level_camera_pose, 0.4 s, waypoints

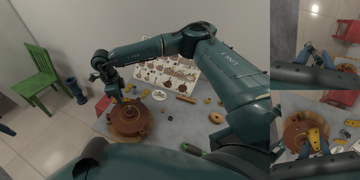R -70 382 314, 21 98 1, -3 0 100, 30. L -406 324 102, 0 100 1, 45 0 89, 46. Base. Head -18 46. Camera 506, 0 72 70, 100 0 0
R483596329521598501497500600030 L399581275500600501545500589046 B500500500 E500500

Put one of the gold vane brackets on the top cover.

R468597316521598502493500600001 L399581276
